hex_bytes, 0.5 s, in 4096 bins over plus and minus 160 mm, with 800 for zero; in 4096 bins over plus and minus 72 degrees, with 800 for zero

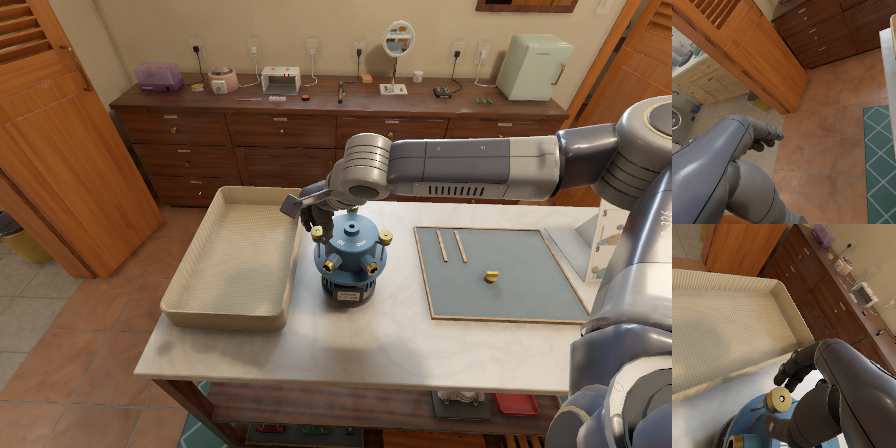R -32 436 421, 1 100 0, -56 0 83, 31, tips 15 24 124, 24 70 126, 7 70 125, -10 40 66, -22 39 59. L -492 333 181, 0 100 0, 53 0 -85, 96, tips 15 12 123, 21 -106 124, 4 -106 125, -13 -107 122, -28 -104 102. Base. Head -12 45. Camera 641, 0 70 71, 100 -1 0

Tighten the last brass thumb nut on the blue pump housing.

80180A7FB7FC806372AB28008008008008008008008008008008008008008008007FC800801800800800000800800800800800800800800800800800800800800800800800800800800
